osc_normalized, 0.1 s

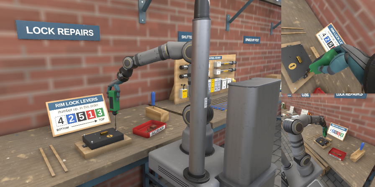R 455 189 1127, -1 4 -100, 94 34 0, 35, tips 18 13 105, 20 62 106, 5 61 105. Base. Camera -431 655 1352, 79 -57 -20, -59 -81 -3

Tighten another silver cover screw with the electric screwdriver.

[0.000, 0.000, 0.000, 0.000, 0.000, 0.000, 0.51, 0.000, 0.000, 0.000, 0.000, 0.000, 0.000, 0.000, 0.000, 0.000, 0.000, 0.000, 0.000]
